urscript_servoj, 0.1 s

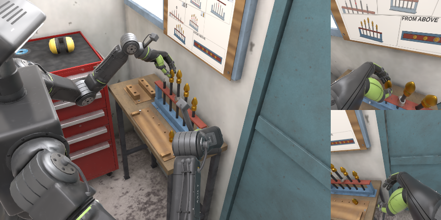R joints 40 52 -31 127 53 -68 80, 476 -137 239, 12 67 -74, 98 -18 0, 40, tips 15 19 124, 24 75 125, 6 74 125, -10 40 66, -22 39 60. L joints 40 28 -10 105 27 -89 65, 597 246 242, 35 -49 -80, -82 -58 0, 16, tips 15 -29 124, 24 -60 125, 6 -60 125, -11 -43 56, -22 -42 51. Torso joints 429. Base. Camera 78 -614 818, 39 69 -61, 87 -49 1
servoj([0.6907, 0.9103, -0.5460, 2.2214, 0.9274, -1.1846, 1.3970]) # right
rq_move(148) # right
set_thumb([0.015, 0.019, 0.124]) # right
set_index([0.024, 0.075, 0.125]) # right
set_middle([0.006, 0.074, 0.125]) # right
set_ring([-0.010, 0.040, 0.066]) # right
set_little([-0.022, 0.039, 0.060]) # right
servoj([0.7043, 0.4812, -0.1726, 1.8405, 0.4774, -1.5497, 1.1339]) # left
rq_move(212) # left
set_thumb([0.015, -0.029, 0.124]) # left
set_index([0.024, -0.060, 0.125]) # left
set_middle([0.006, -0.060, 0.125]) # left
set_ring([-0.011, -0.043, 0.056]) # left
set_little([-0.022, -0.042, 0.051]) # left
set_torso([0.429])
set_base([0.000, 0.000, 0.0000])

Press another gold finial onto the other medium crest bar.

servoj([0.6913, 0.9093, -0.5467, 2.2199, 0.9273, -1.1848, 1.3964]) # right
rq_move(146) # right
set_thumb([0.016, 0.019, 0.124]) # right
set_little([-0.021, 0.039, 0.060]) # right
servoj([0.6810, 0.4811, -0.1701, 1.8393, 0.4718, -1.5273, 1.1309]) # left
rq_move(253) # left
set_thumb([0.016, -0.052, 0.116]) # left
set_index([0.022, -0.051, 0.122]) # left
set_middle([0.006, -0.050, 0.120]) # left
set_ring([-0.011, -0.043, 0.055]) # left
set_base([0.000, 0.000, -0.0002])
